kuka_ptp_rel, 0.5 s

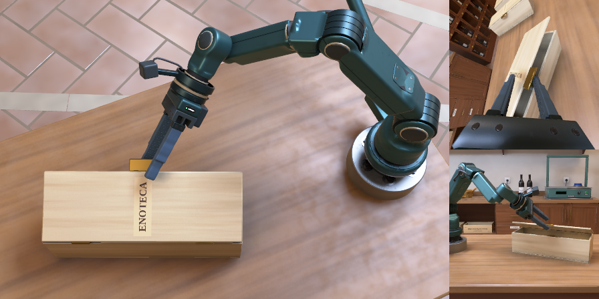R joints 39 40 89 -110 -54 -68, 442 -115 153, 69 42 -59, -3 -80 -60, 40. Camera 491 280 999, -19 -40 -90, -92 40 2

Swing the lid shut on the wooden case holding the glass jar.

PTP_REL {A1 1.08, A2 5.89, A3 -0.98, A4 3.55, A5 -2.16, A6 -1.84}
GRIP(39.7)
